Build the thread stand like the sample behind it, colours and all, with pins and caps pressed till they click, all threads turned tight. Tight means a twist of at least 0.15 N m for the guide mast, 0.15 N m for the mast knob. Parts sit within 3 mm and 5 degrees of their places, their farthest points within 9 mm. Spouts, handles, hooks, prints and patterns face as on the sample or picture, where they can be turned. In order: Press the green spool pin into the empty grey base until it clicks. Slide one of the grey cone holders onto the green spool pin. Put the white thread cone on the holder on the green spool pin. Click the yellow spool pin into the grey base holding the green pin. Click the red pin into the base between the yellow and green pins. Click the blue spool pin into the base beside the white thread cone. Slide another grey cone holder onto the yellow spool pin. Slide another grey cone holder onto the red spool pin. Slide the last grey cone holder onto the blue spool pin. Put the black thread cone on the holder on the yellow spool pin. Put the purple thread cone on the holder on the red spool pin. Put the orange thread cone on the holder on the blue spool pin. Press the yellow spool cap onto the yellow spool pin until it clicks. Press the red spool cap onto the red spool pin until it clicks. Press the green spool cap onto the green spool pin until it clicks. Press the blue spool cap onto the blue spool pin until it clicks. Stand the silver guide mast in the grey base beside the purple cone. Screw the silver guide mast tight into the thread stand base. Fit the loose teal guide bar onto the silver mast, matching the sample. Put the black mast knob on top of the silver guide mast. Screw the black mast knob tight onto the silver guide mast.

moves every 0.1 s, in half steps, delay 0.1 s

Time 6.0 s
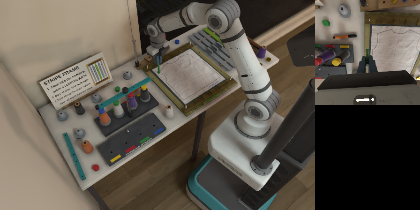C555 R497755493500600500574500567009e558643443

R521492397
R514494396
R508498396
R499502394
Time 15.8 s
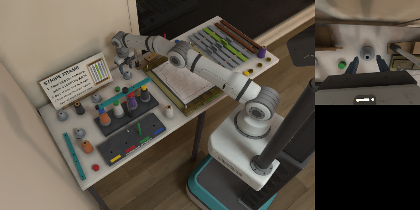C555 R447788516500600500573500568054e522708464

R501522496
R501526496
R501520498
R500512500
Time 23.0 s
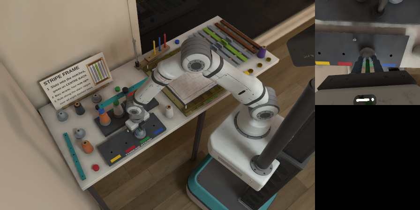C555 R470788413500600500573500568032e529657410

hold
R502492499500500500508
R502480499
R500460500
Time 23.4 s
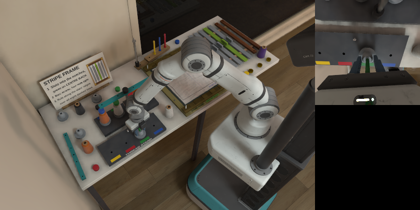C555 R470786413500600500573500568044e530656410

R500438500
R500426500
R500424500
R501436502500500500520
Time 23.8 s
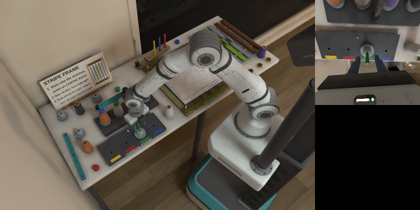C555 R470771413500600500573500568043e538648410

R501454502
R509466510
R524472520
R544478538
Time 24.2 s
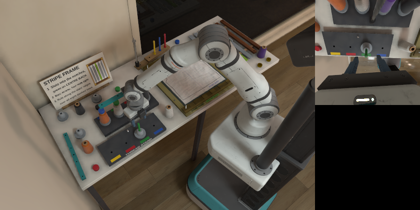C555 R473763415500600500573500568063e544644411

R561490555
R572506565
R575522568
R575534566
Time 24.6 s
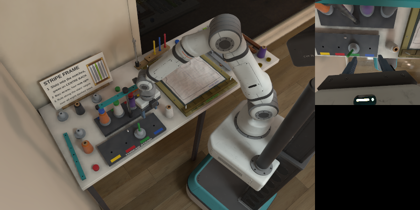C555 R488764428499600500573501568063e552639417

R572540565
R567538560
R560534552
R547526541
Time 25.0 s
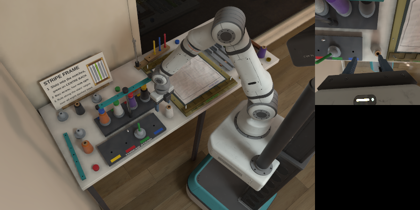C555 R502772441499600500573501568063e555638424

R533518530
R519516517
R508518506
R500514500
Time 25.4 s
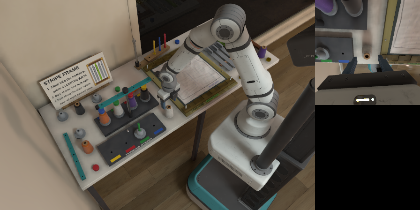C555 R507776446500600500573500568063e554639427

hold
hold
R500500500
hold
hold
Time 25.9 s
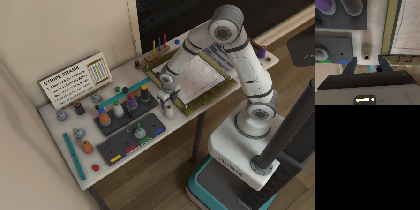C555 R507777446500600500573500568063e554640427

hold
R501506498
R501516496
R499528496
R499536496
